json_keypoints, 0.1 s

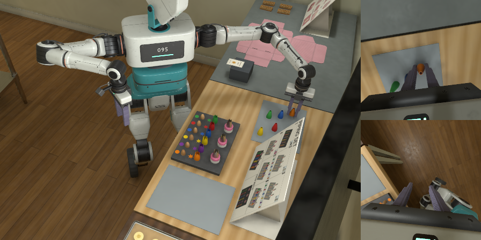R 381 -220 175, 0 0 -100, -94 -34 0, 57. L 363 627 23, 0 0 -100, 58 81 0, 26. Base. Camera 1446 -227 1223, -68 17 -71, 22 98 2
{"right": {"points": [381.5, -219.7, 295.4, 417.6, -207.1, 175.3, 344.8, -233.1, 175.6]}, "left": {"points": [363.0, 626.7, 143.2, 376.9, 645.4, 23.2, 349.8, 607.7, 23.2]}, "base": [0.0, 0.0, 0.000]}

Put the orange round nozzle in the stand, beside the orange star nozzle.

{"right": {"points": [381.5, -220.1, 295.5, 417.6, -207.5, 175.4, 344.9, -233.5, 175.7]}, "left": {"points": [365.1, 619.0, 177.2, 371.2, 626.9, 57.2, 359.4, 610.5, 57.2]}, "base": [-0.2, 0.0, 0.000]}
